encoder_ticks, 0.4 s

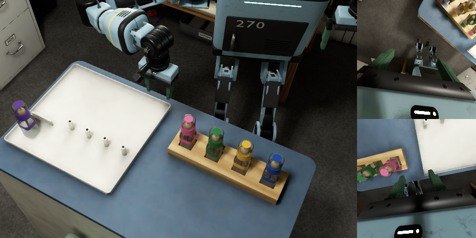R joints 86 71 -61 130 89 -101 79, 358 -321 1021, 0 -1 -100, -36 -93 0, 60. L joints 132 53 -71 134 127 -105 89, 273 207 1197, 0 0 -100, 0 -100 0, 110. Torso joints 470. Base. Camera 1186 -163 2019, -59 -7 -81, -12 99 0
3029,2855,1353,3528,3065,901,2942,60,3545,2645,1237,3570,3494,854,3058,110,470,0,0,2048

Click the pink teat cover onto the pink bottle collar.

done
